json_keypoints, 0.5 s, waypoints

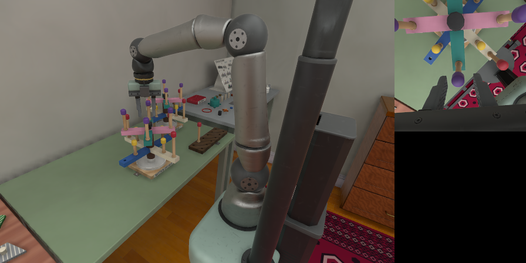R 461 7 307, 0 0 -100, -71 -71 0, 40. Base. Camera -98 526 618, 48 -75 -46, -83 -55 4
{"arm": {"points": [460.8, 7.5, 426.7, 481.9, 28.7, 306.6, 439.3, -13.9, 306.7]}, "base": [0.0, 0.0, 0.000]}

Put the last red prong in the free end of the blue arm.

{"arm": {"points": [472.5, -96.8, 446.2, 493.4, -75.8, 326.1, 450.7, -118.3, 326.3]}, "base": [0.0, 0.1, 0.000]}
